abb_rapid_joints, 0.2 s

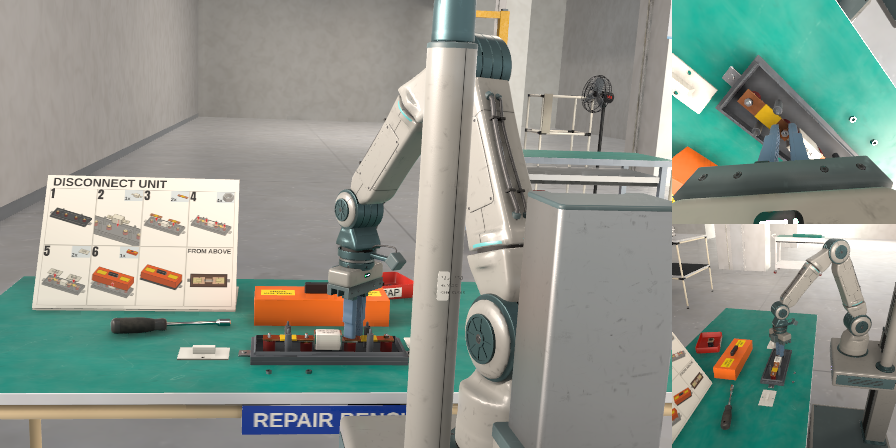R joints -16 19 9 122 -4 40 -21, 432 166 899, -1 0 -100, -74 67 1, 13. Torso joints 469. Base. Camera -860 358 1339, 98 -12 -18, -11 -99 4
MoveAbsJ [-15.9,18.5,9.0,122.0,-3.9,39.9,-20.5], vmax, fine, tool0;
g_MoveTo 12.9;
Set_torso [469.0];
Set_base [0.0,0.0,0.0];

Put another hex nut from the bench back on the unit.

MoveAbsJ [-15.8,16.8,9.7,121.2,-3.6,42.4,-21.8], vmax, fine, tool0;
g_MoveTo 24.9;
